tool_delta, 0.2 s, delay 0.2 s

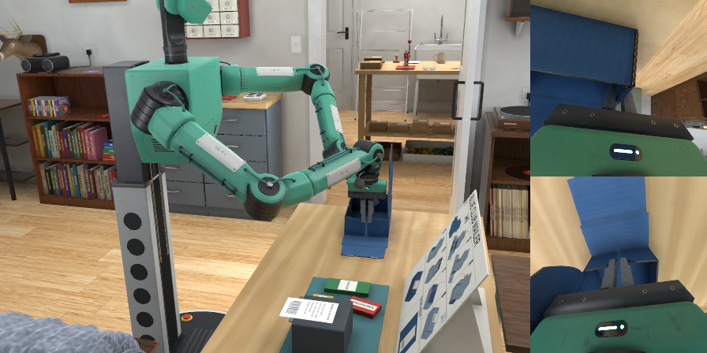R 284 669 1529, 1 100 0, -97 1 25, 8. L 346 689 1719, 62 77 -16, 25 0 97, 9. Base. Camera 1563, -1 32 95, 100 4 0

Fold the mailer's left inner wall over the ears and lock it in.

R501501511499500500502 L509500514499501500497 B500500500
